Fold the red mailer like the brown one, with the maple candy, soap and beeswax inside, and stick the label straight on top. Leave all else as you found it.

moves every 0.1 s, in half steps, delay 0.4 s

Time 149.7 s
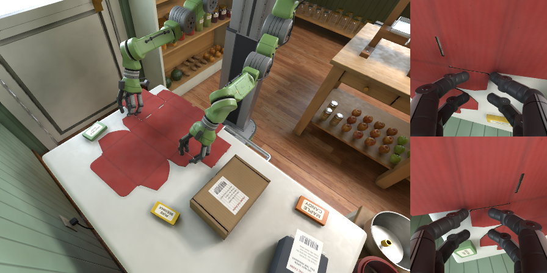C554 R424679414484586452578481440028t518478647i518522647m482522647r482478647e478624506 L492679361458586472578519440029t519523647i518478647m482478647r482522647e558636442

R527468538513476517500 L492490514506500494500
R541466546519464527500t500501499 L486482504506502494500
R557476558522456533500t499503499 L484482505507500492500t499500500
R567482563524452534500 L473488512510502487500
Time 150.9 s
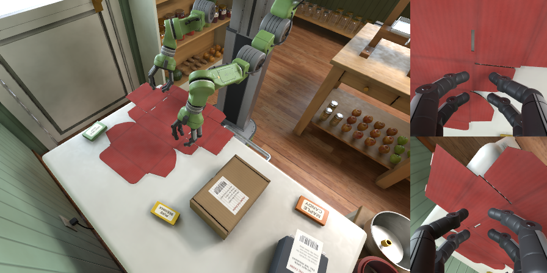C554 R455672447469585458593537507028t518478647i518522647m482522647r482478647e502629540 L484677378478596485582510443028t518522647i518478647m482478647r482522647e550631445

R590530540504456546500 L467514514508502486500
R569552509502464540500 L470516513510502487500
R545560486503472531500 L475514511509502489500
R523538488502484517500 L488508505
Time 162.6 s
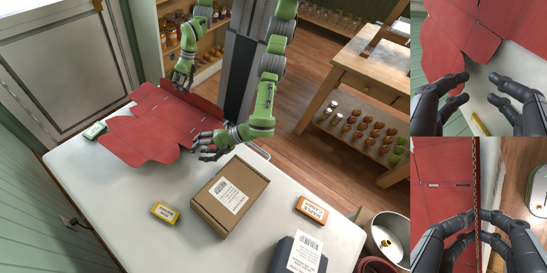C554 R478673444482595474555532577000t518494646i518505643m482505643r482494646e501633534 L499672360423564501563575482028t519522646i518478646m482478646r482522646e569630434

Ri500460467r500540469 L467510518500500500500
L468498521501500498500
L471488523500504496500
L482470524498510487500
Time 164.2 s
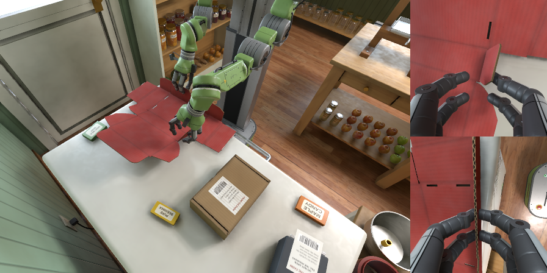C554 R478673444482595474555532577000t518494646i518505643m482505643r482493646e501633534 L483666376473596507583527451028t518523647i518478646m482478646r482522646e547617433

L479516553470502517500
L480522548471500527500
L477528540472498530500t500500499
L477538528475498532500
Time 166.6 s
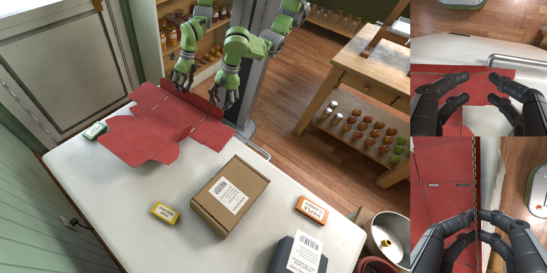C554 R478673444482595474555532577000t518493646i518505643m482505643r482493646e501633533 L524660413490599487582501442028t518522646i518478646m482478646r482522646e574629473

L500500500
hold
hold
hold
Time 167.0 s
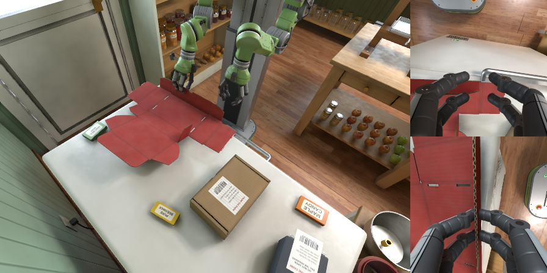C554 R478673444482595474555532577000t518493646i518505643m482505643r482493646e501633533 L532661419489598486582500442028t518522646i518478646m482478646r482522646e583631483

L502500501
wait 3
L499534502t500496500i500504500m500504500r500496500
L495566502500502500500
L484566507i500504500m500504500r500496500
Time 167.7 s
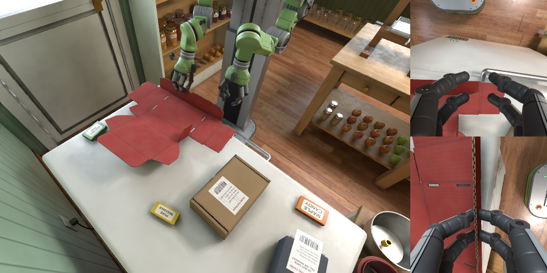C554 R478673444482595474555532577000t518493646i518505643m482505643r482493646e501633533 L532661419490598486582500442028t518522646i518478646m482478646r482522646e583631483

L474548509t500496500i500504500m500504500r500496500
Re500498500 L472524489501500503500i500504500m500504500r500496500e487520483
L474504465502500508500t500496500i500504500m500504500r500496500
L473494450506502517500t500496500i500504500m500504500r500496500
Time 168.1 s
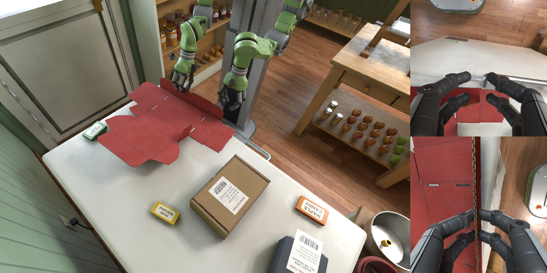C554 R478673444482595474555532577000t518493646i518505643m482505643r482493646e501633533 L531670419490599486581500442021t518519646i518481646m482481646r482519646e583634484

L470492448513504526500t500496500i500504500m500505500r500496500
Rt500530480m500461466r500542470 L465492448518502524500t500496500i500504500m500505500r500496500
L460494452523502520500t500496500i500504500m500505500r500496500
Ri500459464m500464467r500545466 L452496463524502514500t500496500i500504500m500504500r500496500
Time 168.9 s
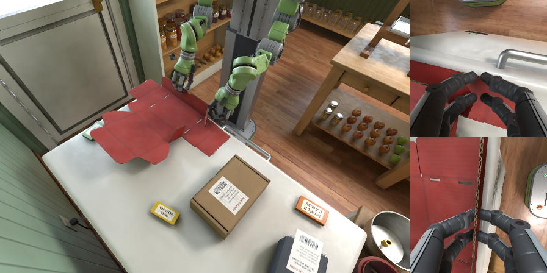C554 R478673444481595475556532576000t519494645i518505643m482502643r482490647e501633533 L516674405470595504577526442003t518509646i518490646m482491646r482511646e574636468

L454500533513502510500t500496498i500506497m500506497r500494497
L463502548510500510500
L472506558509500512500i500505498m500505498
Rr500544468 L486510561506500510500
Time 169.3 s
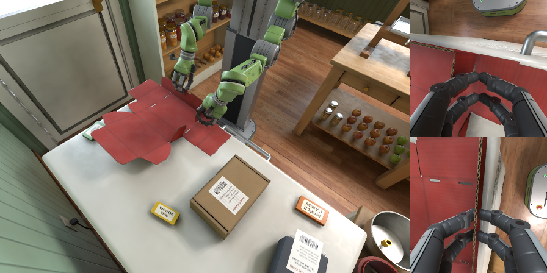C554 R478673444481595475556532577000t519494645i518505643m482502643r482490647e501633533 L503674402467592521575539446000t518507647i518494647m482494647r482507647e565630454

L498510556i500504498r500495498
L502506538
L502498513t500486492i500519489m500520489r500480489
Rm500461466r500541469 L498470495t500473483i500535475m500536475r500464475
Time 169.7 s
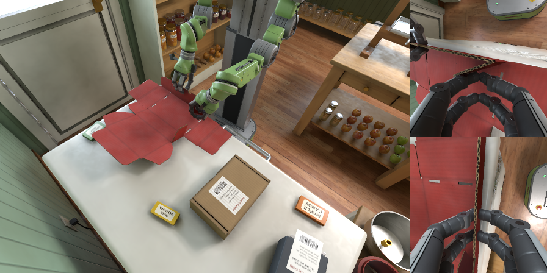C554 R478673444481595475556532577000t519493646i518505643m482502643r482491646e501633533 L496675413461587529571549449000t518507646i518494646m482495646r482507646e564630456

L497442485500502500500t500466476i500544462m500544462r500455462
L501432487493508501500t500469479i500541466m500541466r500458466
L506440494484516500500t501469479i500542466m500541466r500458466
R502502501500500500500 L510458503477524501500t501468477i500543463m500543463r500456463
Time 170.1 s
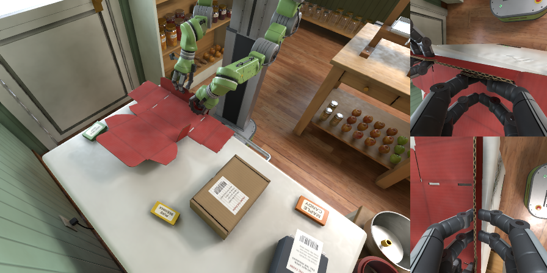C554 R478672444482595474555532577000t519493646i518505643m482503643r482492646e501633534 L496675419460587529570550449000t518506646i518495646m482496646r482506646e567633462

L511474509472530500500
L514482512471534498500
L515484511471534498500
L514484512472534496500t500471479i500541467m500540467r500459467
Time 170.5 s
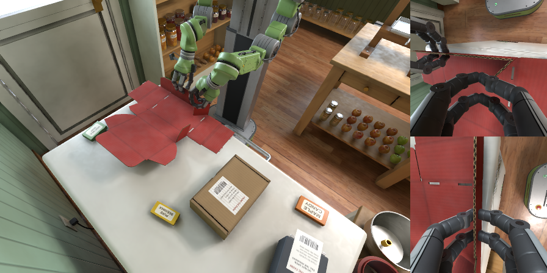C554 R478672444482595474555531577000t519493646i518505643m482503643r482492646e501633533 L496662416461589525566545440000t518504645i518495645m482497645r482505645e565627460

L512484511473532494500t500477484i500534475m500533475r500466475
L508490507483520497500t500483489i500526483m500525483r500474483
Lt500490494i500517490m500516490r500483490
Lt500497497i500506496m500506496r500493496
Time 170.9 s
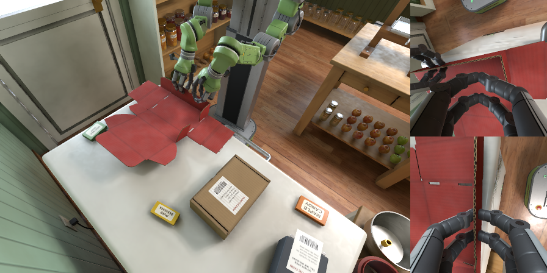C554 R478672444482595474555532577000t519493646i518505643m482503643r482492646e501633533 L499658418467593514548529417000t519504645i518495645m482497645r482505645e566627463

Lt500501499i500500499m500500499r500500499
L501500503499502497500t500501499i500499500m500500499r500500499
L501502507494522494500t500506500i500494501m500494500r500506500
L502504513488542489500t500515501i500484502m500484501r500515501
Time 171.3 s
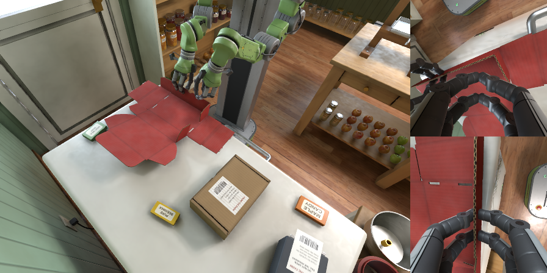C554 R478672444482595474555532577000t519493646i518505643m482503643r482492646e501633533 L500656419470595508538520409000t518506645i518495645m482496645r482506645e567628466

L503506515487552486500t500520502i500478502m500478502r500520502e487484499
Re499504497 L501506514489554487500e489478503
Re499510497 L502508513489554487500i500491500r500509500e490480501
L504510514492554486500t500501500m500497500r500503500e485492498
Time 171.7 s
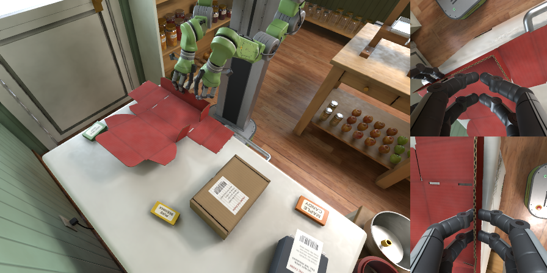C554 R478672444481595474555532577000t519493646i518505643m482503643r482492646e501633533 L501657420474596508528516405003t518511645i518491646m482492645r482510645e566628465

Re499504497 L501508514493554487500e485488498
L501510514494554485500i500501500m500501500
L502514513496554486500t500499500r500499500
L500522512498550487500
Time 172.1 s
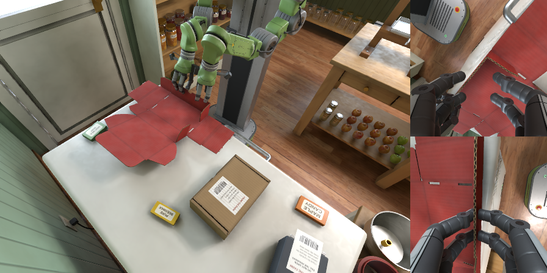C554 R478672444482595474555532577000t519493646i518505643m482503643r482492646e501634533 L501659422488599508489506401040t518528647i518472647m482472647r482527647e564624465

L497544505500536491500m500501500
L495566497501520494500t500499500i500501500m500501500r500499500
L493572489r500499500
L491568488
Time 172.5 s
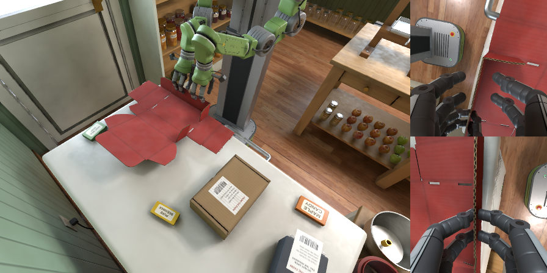C554 R478672444482595474555532577000t519493646i518505643m482503643r482492646e501634533 L502662425501600507451507413038t518527646i518473647m482473647r482528647e560622465

L494552490499500502500
L498532496
L500522500
L502522504
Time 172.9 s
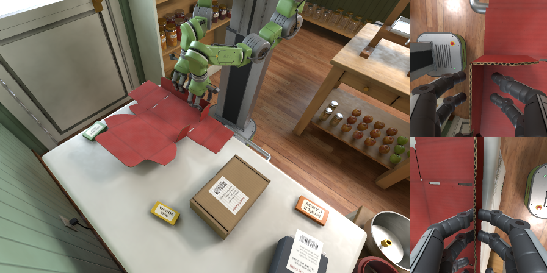C554 R478672444482595474555532577000t519493646i518505643m482503643r482492646e501634533 L500676424506600507440510421037t518526646i518474647m482474647r482527647e557630464

L504522505
Lr500503502
Lt500504502r500504502
Lr500505502
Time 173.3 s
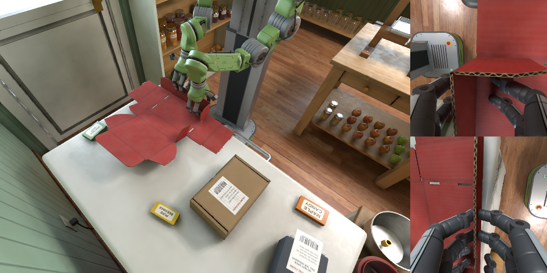C554 R478672444481595474555532577000t519493646i518505643m482503643r482492646e501634533 L499681422505600506440508421034t518524646i518474647m482474647r482524645e556635463

L505520507t500505503r500506503
R498502499 Lr500507503 B500502497
R497502498501498498500 L503520506505498496500t500506503 B499505493
R495502497503496499500 L504522505505496496500r500508503 B498508490
R495502497502496501500 L504522505505496498500t500507503 B498509490
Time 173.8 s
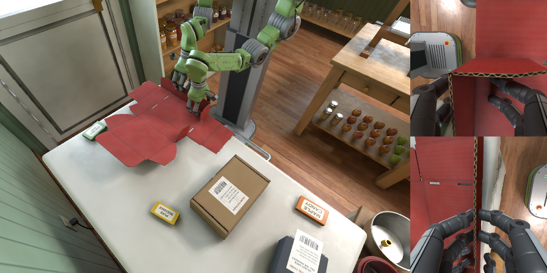C554 R478673444481595474555532577000t519493646i518505643m482503643r482492646e501634533 L499682422504600505440506420034t518523645i518474647m482474647r482523645e557636463

R495502497500496500500 L503522506506496497500t499508503r500509503 B499507492
R497502498501498498500 Lt499508502
Lt499508502r500509503
hold
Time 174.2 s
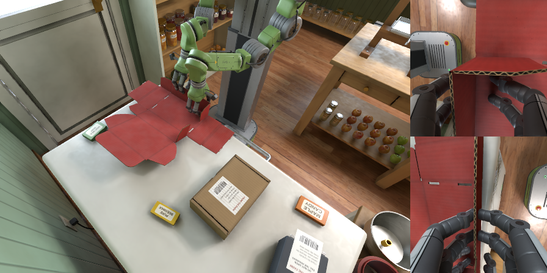C554 R478672444481595474555532577000t519493646i518505643m482503643r482492646e503634533 L499681422504600504440506421034t519523646i518474647m482474647r482523646e557636463

Lt499509502r500510503
hold
hold
R499500497500500500500t500518491i500474484m500475484r500526486 L499502497500500500500t499509502r500511503
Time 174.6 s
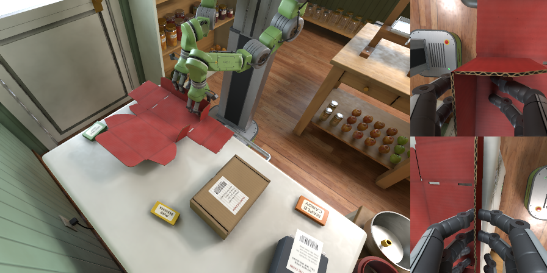C554 R478672444481595474555532577000t519493646i518505643m482503643r482492646e504634532 L499681422504600505440506420034t519524647i518474647m482474647r482524646e558635462

Rt500502499i500497499m500497499r500503499
R498500499t500499500i500501500m500501500r500499500
Rt500499500i500501500m500501500r500499500 Lt501498499r500507501
R500498500t500499499i500501499m500501499r500499499 Lt501496499
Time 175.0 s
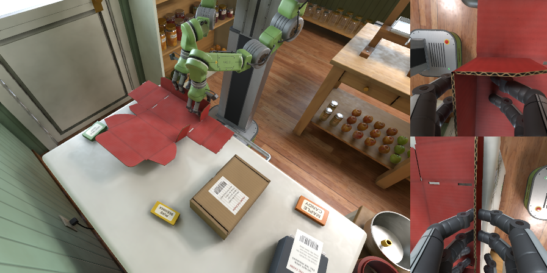C554 R478672444481595474555532577000t519493646i518505643m482503643r482492646e504634532 L499681422504600505440506420036t518525647i518474647m482474647r482525647e558635462

R502490504t500498500i500502500m500502500r500499500 L502504504t501495498i500502499m500502499r500499499
R507462513499504497500t500493499i500509501m500509501r500493499 Lt500491497i500510497m500510497r500487496
R508438523498512496500t500493500i500512503m500512502r500493500 Lt500497500i500500499m500500501r500496499
R497446533498530492500m500510502r500495500 Li500497501m500498501r500497500
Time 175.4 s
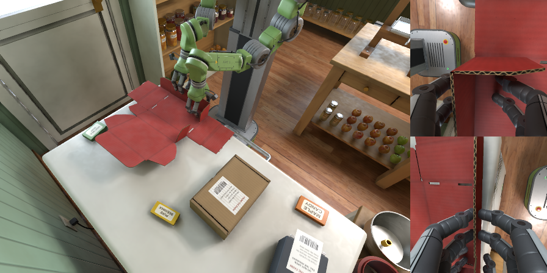C554 R478672444481595474555532577001t519490647i518507643m482505644r482489647e504634532 L499681422503600504440505420041t518531648i518474647m482474647r482530648e558636462

R487470539496546486500i500504502m500505502 L502500504t500502501r500502501
R480490539495556484500 Lt500502501m500498500r500502501
R478500536494558483500e501498514 Lt500502500
R476502535495556484500e502502513
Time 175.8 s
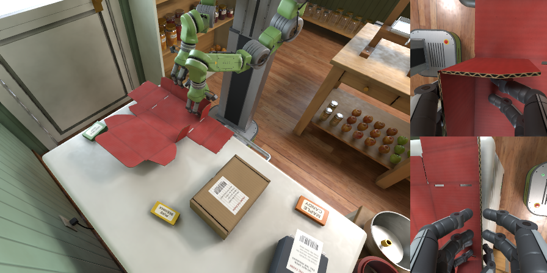C554 R478664447482595475561531573016t519484646i518516645m482515645r482483646e505632533 L499681422504600505440506420030t519524646i518478645m482477646r482524646e558636462

R476502535495556484500e501502510 Lt500502500r500502501
R476500535497558485500e502500508
R478502536496558486500e504498509
R478502536496558486500e504500509 Lr500503501
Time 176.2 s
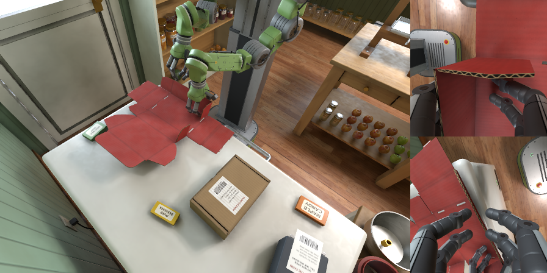C554 R474662455484596478588524541020t519483646i518518646m482518647r482483647e505629538 L499681422504600504440506420035t519525647i518474647m482474647r482525646e558636462

R478504536496558486500e503500506
R476502535498558487500e502500504 Lr500504501
R476502535498558487500e502498504
R476502535500558488500e504496505 Lt500499500
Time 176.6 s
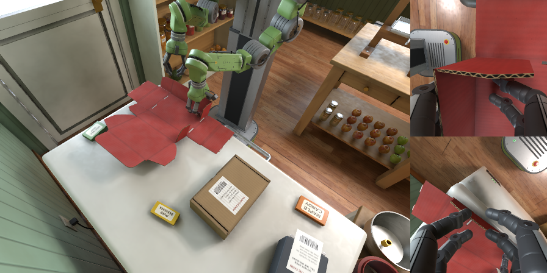C554 R469662463486597481599514499020t519483646i518518646m482518647r482483647e506629540 L499681422504600505440506420037t519526646i518474647m482474647r482525646e558636462

R480502532499554490500e502500501
R488500521499532493500e500504500 Lr500504501
R497500510501512498500e499502497 Lr500505501
Re498500499
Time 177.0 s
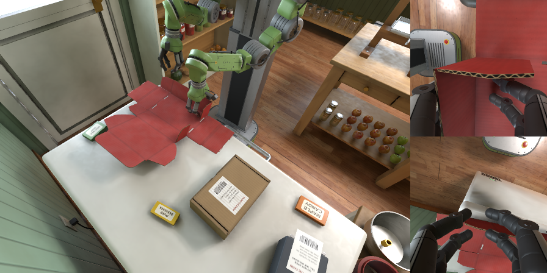C554 R463663470489598484590503456019t519483646i518518646m482518647r482483647e507629542 L499681422504600505440506420037t519527646i518474647m482474647r482525646e558636462

R503500499
R503504499t500502500i500498500m500497500r500503500
R503534499500498500500t500504500i500496500m500495500r500505500 Lr500505501
R504564498499496502500i500496500m500495500r500505500
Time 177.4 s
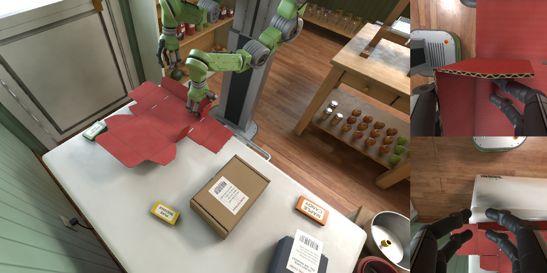C554 R461663474490599486579500439019t519483646i518518646m482518647r482483647e507629542 L499681422504600504440506420036t519526646i518474647m482474647r482525646e558636462

R513566489t500504500i500496500m500495500r500505500 Lr500506501
R516548479t500504500i500496500m500495500r500505500
R497520473497500498500t500504500i500496500m500495500r500505500 Lt499500500
R472498468492500493500t500504500i500495500m500495500r500505500
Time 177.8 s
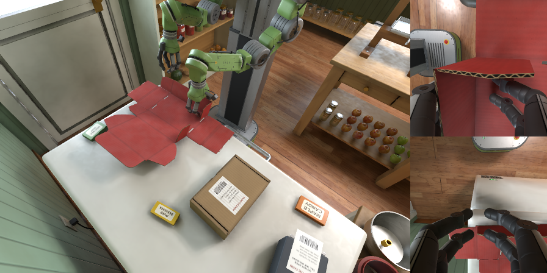C554 R461668474490599487580500439014t519485646i518516646m482515647r482486647e508631543 L499681422504600504440506420036t519526646i518474647m482474647r482525646e558636462

R458486465485498487500t500504500i500495500m500495500r500505500
R455482458480498479500t500504500i500495500m500495500r500504500
R457482455483498474500t500504501i500495500 Lt501500500r500502501
R464484450488496473500t500507497i500488495m500486494r500514494 Lr500500501
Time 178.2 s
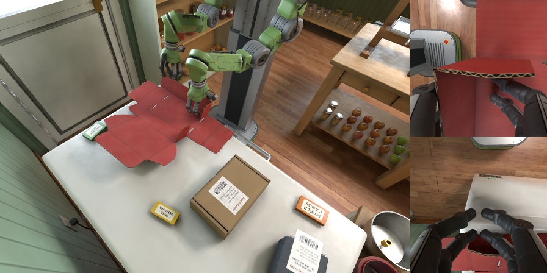C554 R461677469491598485580498440005t519490646i518511646m482509647r482491647e507635542 L499681422504600505440506420036t518526646i518474647m482474647r482526646e558636462

R479488444496496475500t500520489i500471482m500469481r500531481 Lr500498501
R496490438501496478500t500514492i500479488m500478487r500523487 Lr500497501
R507490435504498477500t500507496i500488494m500488493r500513493 Lr500496501
R512492438503498479500t500501499i500496498m500496497r500506497 Lr500495500
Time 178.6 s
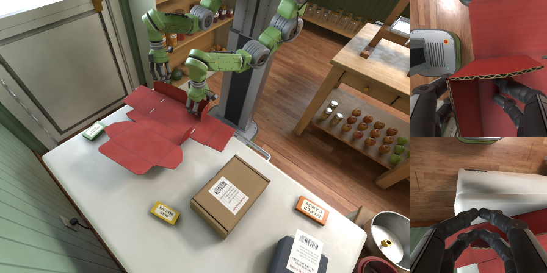C554 R452673459507596473579478443000t519494647i518507647m482506648r482493648e499634532 L499681422503600504440505420036t518526646i518474647m482474647r482531647e558636462

R527498449499498481500r500505498 Lr500494500
R547504462495498484500i500497499m500496498r500505498
R558506475492500486500i500496498r500505497 Lr500496500
R562512487491500488500
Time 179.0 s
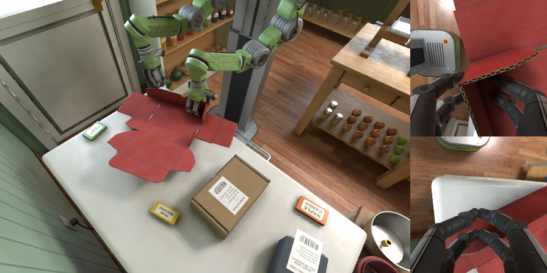C554 R451671445526593475575464444000t519494646i518506646m482505647r482494647e487628519 L499681422503600504440505420036t519526646i518474647m482474647r482530648e558636462

R562516500493500492500i500496498 Lr500497499
R556518511496500495500m500496498
R534512510t500502499 Lr500497499
R511504504r500505498
